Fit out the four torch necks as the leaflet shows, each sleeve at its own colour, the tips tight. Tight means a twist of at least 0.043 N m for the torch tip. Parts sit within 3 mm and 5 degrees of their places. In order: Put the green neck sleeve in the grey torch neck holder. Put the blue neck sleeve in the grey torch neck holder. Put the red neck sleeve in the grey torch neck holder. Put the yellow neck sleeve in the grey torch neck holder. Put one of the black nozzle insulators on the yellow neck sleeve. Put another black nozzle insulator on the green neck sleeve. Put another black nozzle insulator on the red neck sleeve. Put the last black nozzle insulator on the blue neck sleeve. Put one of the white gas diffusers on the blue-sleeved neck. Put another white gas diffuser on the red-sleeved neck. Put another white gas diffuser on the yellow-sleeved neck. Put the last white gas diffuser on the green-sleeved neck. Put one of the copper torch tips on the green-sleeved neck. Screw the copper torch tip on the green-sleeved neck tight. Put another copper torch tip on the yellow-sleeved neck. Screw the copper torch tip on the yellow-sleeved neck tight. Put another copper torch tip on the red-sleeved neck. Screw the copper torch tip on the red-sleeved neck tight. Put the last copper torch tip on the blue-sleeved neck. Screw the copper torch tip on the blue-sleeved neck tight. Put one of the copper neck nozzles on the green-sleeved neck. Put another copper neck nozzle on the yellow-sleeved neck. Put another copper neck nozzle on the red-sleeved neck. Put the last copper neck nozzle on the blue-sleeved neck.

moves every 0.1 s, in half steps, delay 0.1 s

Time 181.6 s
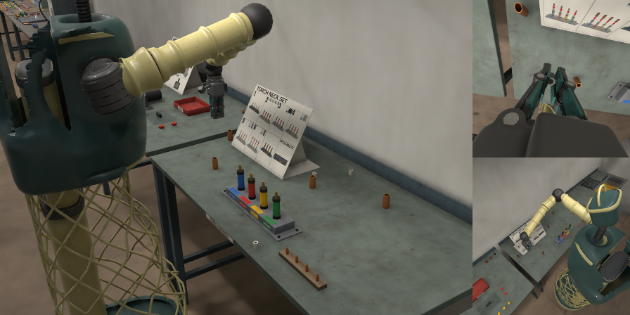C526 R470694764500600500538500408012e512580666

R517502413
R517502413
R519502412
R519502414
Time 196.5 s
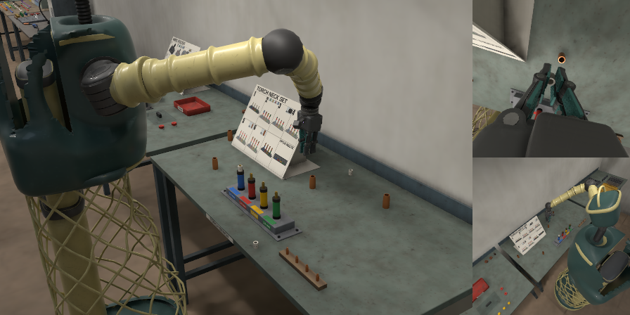C526 R555700679497600508548508413012e525584577

R435470458496504500500
R431476457496506500500
R427482459494506500500
R426488461494506500500
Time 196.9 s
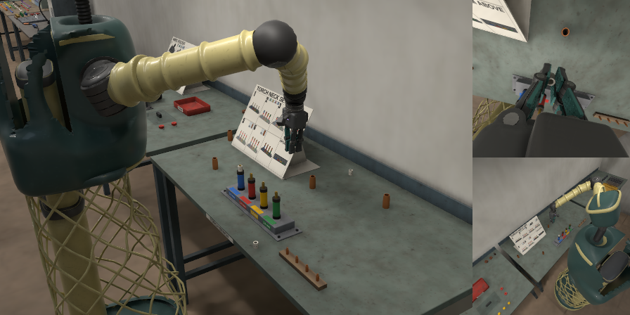C526 R540694669498600505545506411012e520576566

R426496461496506500500
R424498462496506500500
R426498461496504500500
R427500463496504500500
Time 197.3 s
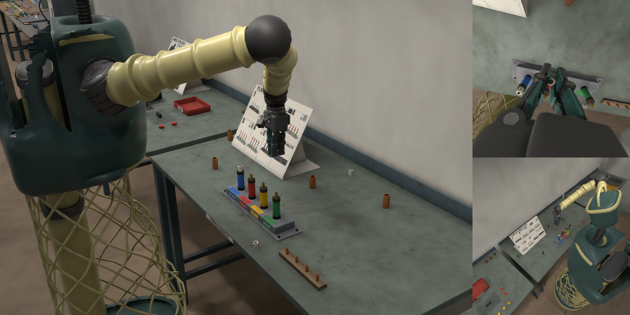C526 R524693660499600502541502409012e516571558

R430502466496504500500
R438502470
R447502473498502501500
R457508477
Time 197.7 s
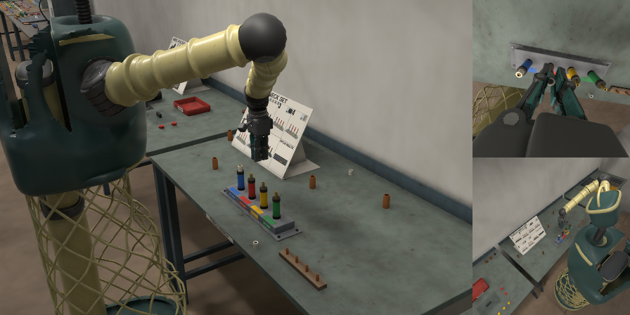C526 R509693652500600500539500408012e512569553

R468516484
R479520491
R490522495
R495522498
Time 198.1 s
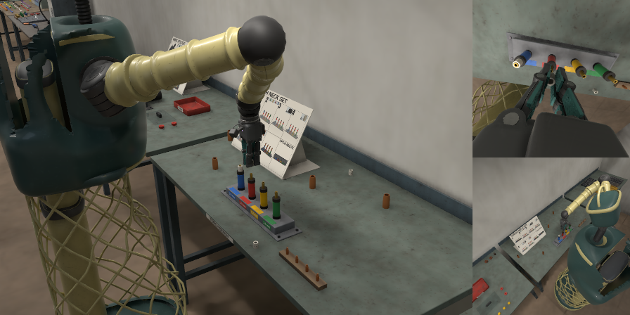C526 R503697649500600500538500408012e512570551

R498518501
R498514501
R498512501
R499508503
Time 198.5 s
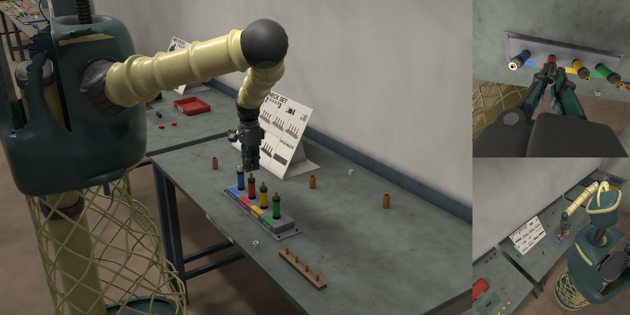C526 R503701649500600500538500408012e513573552

R501506502
hold
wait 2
R498500501
R498502501503500501500
